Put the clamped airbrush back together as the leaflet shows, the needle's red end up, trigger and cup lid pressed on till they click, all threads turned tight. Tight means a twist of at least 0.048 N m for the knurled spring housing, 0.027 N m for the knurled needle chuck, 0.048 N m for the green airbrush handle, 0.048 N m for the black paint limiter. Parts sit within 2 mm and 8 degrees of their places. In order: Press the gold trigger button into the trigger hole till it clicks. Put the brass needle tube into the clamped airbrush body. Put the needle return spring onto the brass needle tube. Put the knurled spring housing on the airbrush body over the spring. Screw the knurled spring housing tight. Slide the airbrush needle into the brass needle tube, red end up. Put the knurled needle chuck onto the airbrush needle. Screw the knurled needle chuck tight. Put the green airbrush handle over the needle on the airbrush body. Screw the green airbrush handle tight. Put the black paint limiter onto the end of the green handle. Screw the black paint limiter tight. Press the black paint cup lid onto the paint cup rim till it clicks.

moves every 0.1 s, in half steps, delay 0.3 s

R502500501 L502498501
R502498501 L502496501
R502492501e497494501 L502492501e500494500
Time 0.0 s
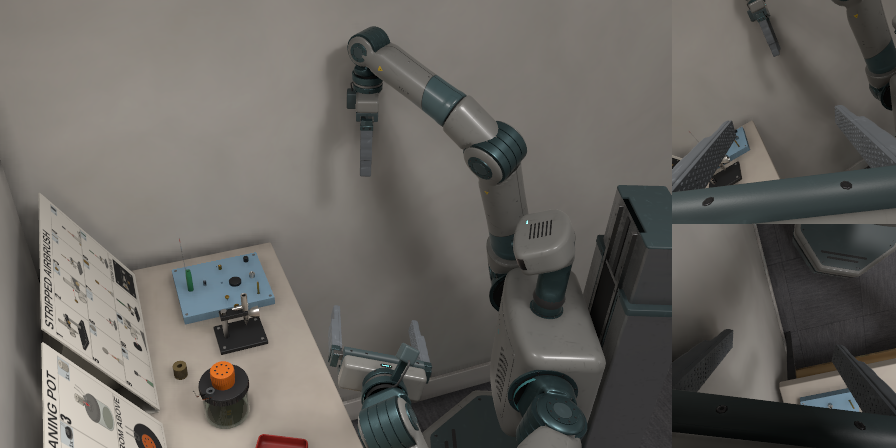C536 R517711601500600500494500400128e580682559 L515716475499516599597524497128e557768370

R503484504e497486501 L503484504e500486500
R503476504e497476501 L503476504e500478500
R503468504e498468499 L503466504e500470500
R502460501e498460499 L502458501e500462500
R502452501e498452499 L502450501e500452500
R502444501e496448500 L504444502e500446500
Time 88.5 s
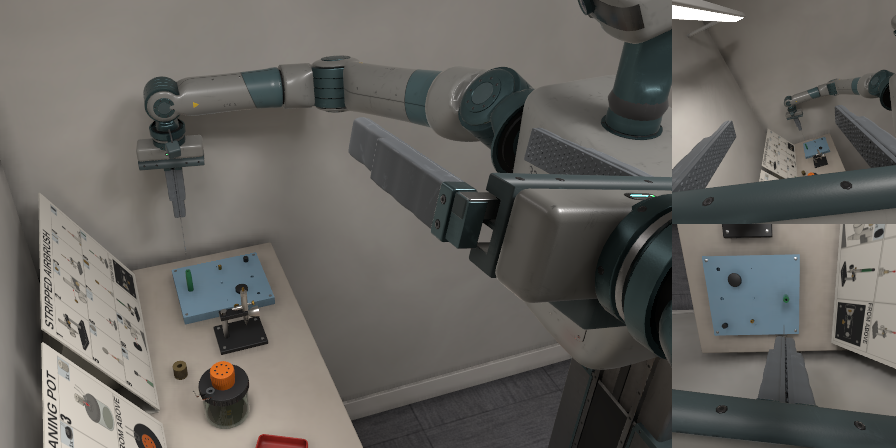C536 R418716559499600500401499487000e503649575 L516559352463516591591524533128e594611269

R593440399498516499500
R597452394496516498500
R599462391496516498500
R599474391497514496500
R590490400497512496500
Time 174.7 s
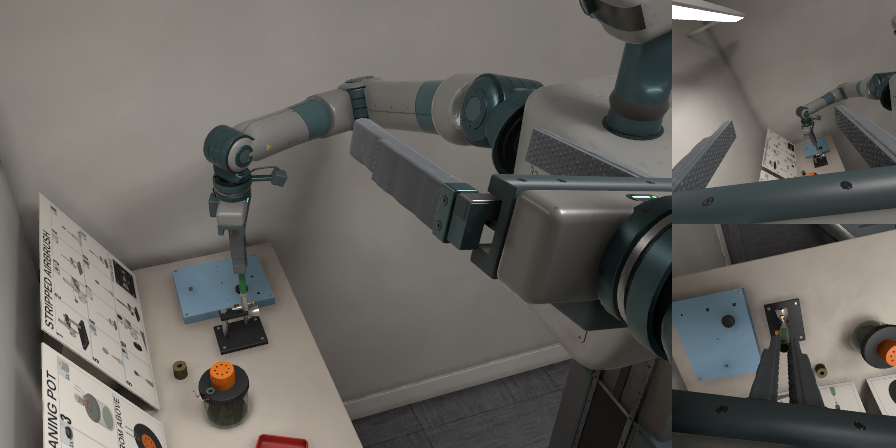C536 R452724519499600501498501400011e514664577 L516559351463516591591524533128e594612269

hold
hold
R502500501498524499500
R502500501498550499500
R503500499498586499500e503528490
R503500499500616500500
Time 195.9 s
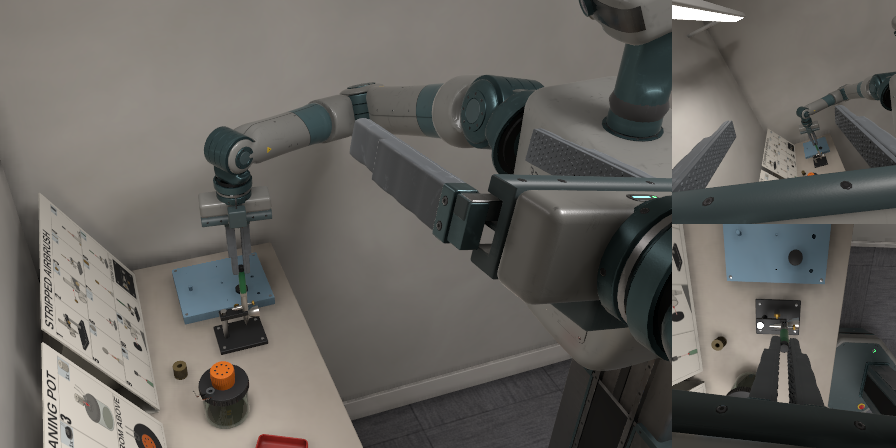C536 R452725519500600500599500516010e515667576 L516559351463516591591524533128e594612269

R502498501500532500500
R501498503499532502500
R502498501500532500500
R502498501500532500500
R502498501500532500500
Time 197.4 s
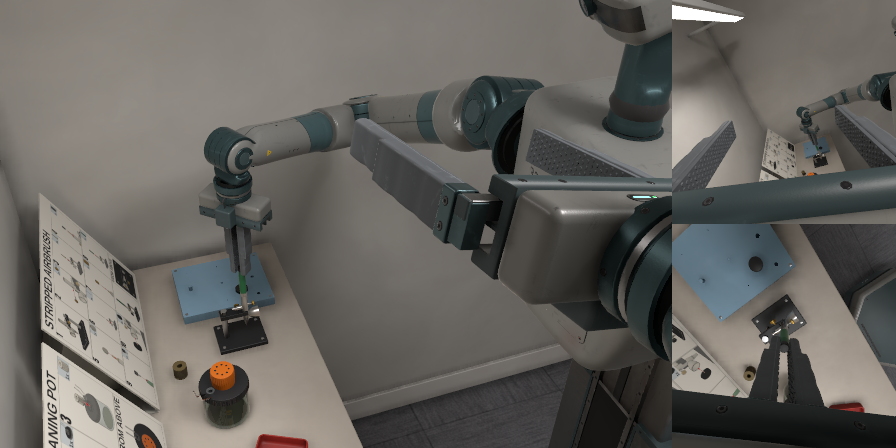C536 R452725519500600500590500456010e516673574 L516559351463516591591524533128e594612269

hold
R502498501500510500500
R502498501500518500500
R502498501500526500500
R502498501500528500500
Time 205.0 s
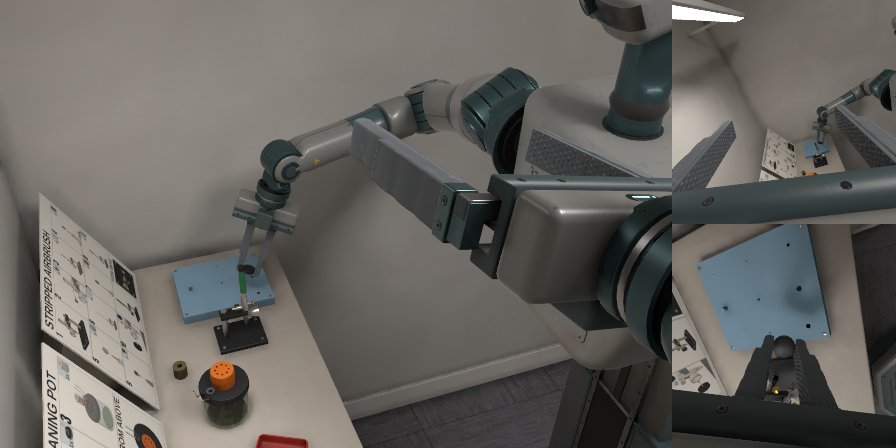C536 R453747545463592488593537498027e556672586 L516559351463516591591524533128e594612269

R545502473535430569500e635520471
R543506472540436571500e639546446
R543508472544440573500e633560430
R541512471548446573500e616556428
R540514469552450575500e588542439
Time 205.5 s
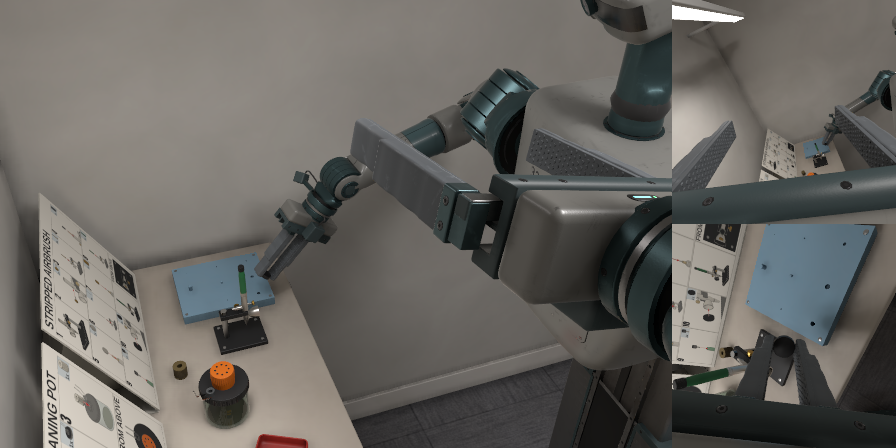C536 R462747540434572478556567550027e584675582 L516559351463516591591524533128e593612269

R537518467558456576500
R531522464560462577500
R521526457562468578500e506544465
R507526450564474579500e476556468
R478522449565482577500e444568468
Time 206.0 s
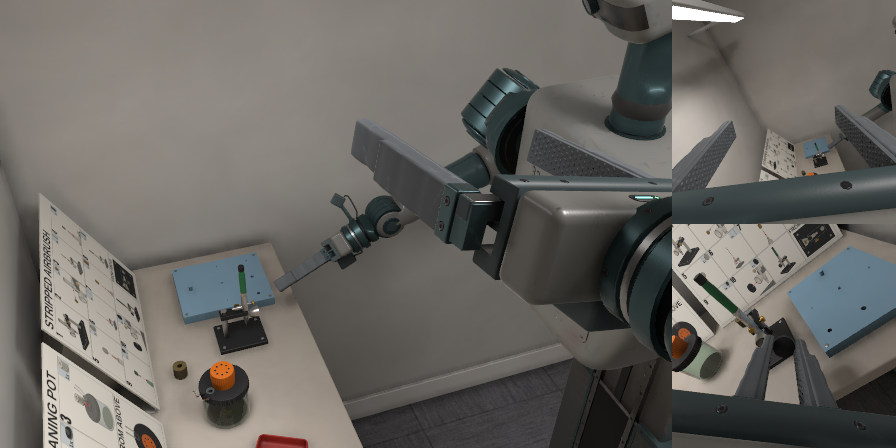C536 R469750533413540472499555584027e601684570 L516559351463516591591524533128e593612269

R458514454559488570500e426570470
R448506465544494551500e427558475
R454500475527496531500e442538487
R469498487514498516500e459518497
R483496494e471506504
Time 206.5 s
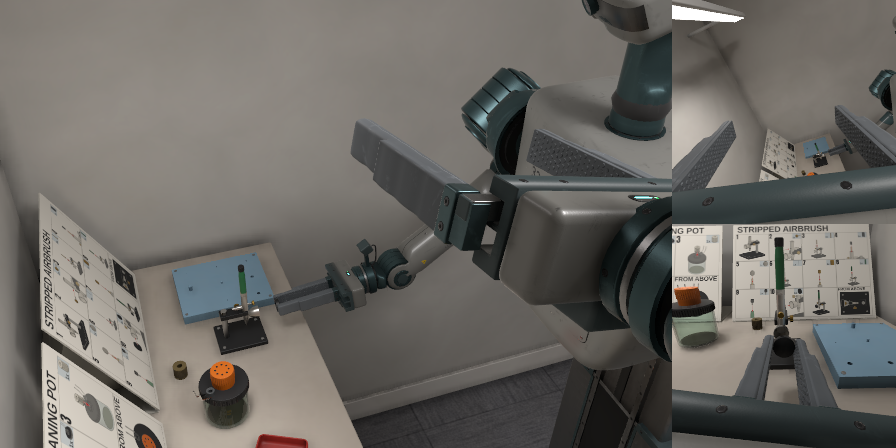C536 R465755524405506469470508595027e592697563 L516559351463516591591524533128e593612269

Re484500505
R498498499
hold
hold
hold
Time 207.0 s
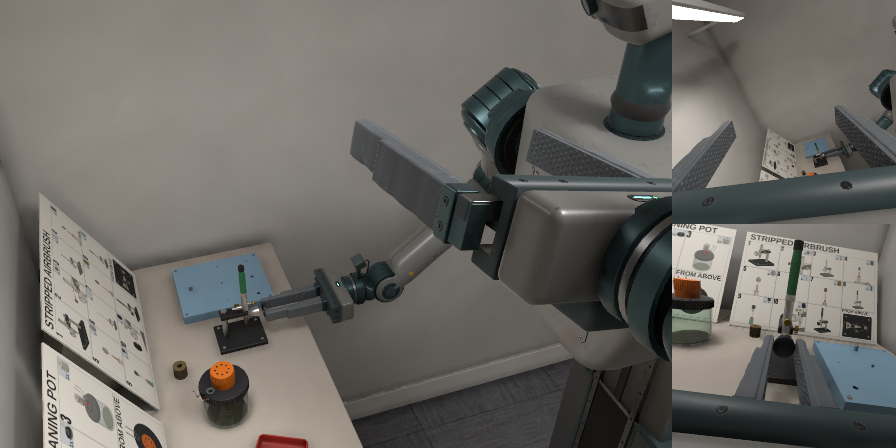C536 R461755522405501469469500595027e587699564 L516559351463516591591524533128e593612269

hold
R499498502
R496498503
R495498502
R493500501
R494500499
R494498499
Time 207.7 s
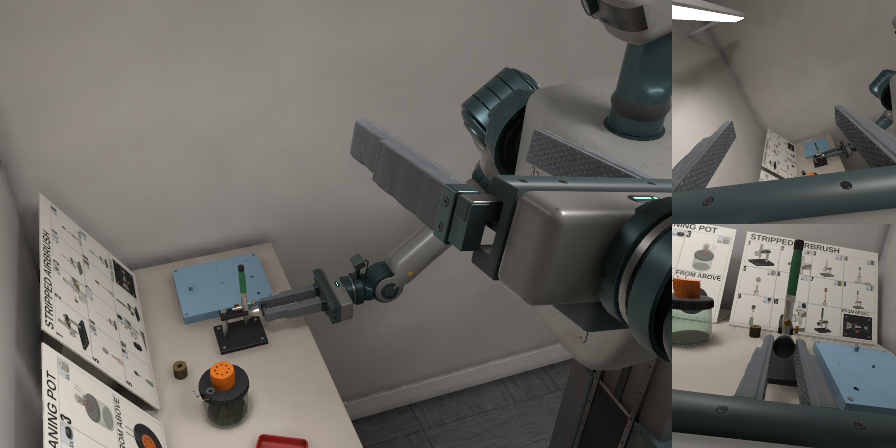C536 R460754522405501469469500595027e586699564 L516559351463516591591524533128e593612269

R494498499
R494498499
R492500498
R494500499
R492498498
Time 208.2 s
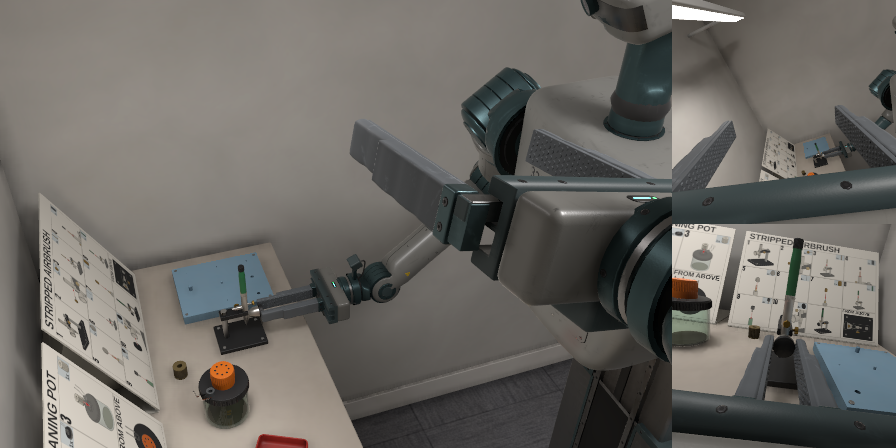C536 R459754522405501469469500595027e585700563 L516559351463516591591524533128e593612269

R494498499
R492498498
R490498497
R488498496
R486498497
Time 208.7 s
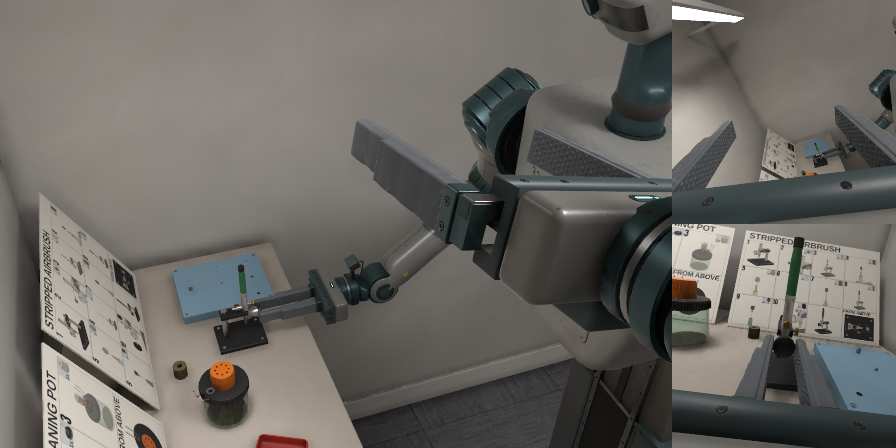C536 R458755521405501469469500595027e584700563 L516559351463516591591524533128e593612269

hold
hold
hold
hold
R497498501
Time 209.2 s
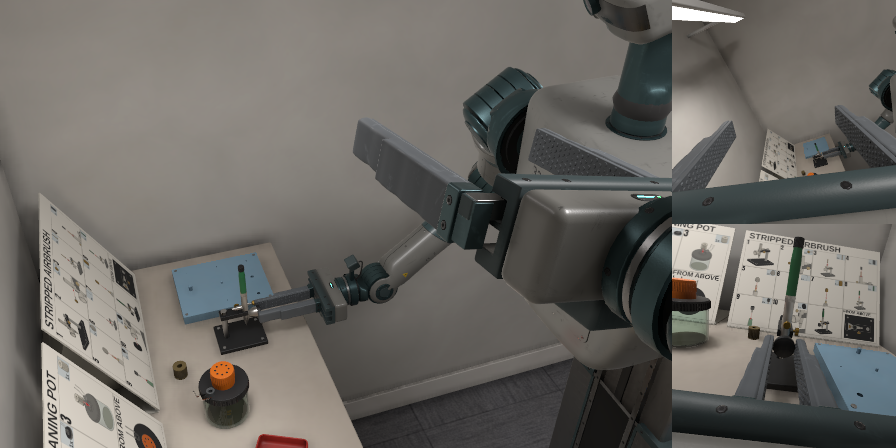C536 R458755521405501469469500595027e584700563 L516559351463516591591524533128e593612269

R504498502
R505498503
hold
hold
hold
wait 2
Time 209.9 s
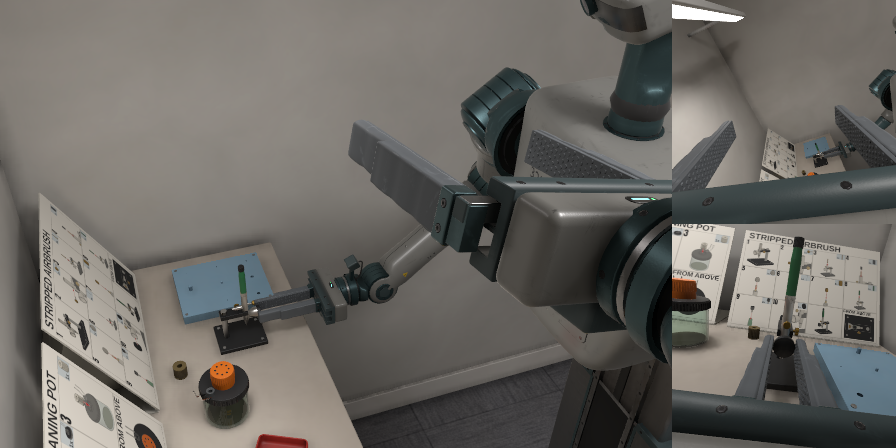C536 R458755521405501469469500595027e584700563 L516559351463516591591524533128e593612269

R504498502501500503510
hold
hold
R502500501500500500500
R504500502
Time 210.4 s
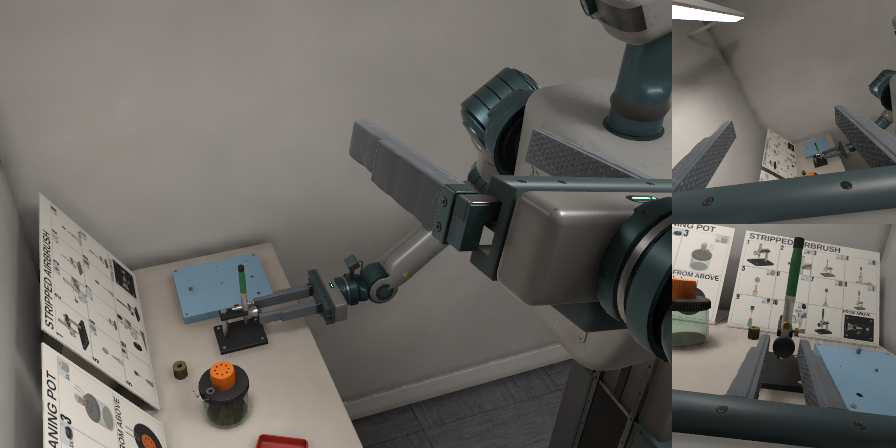C536 R458754521405501469469500595037e584700563 L516559351463516591591524533128e593612269

R521500508
R544498515501500498514
R572496527504500487500
R590492538509500473519
R591478550514500458500e597402544
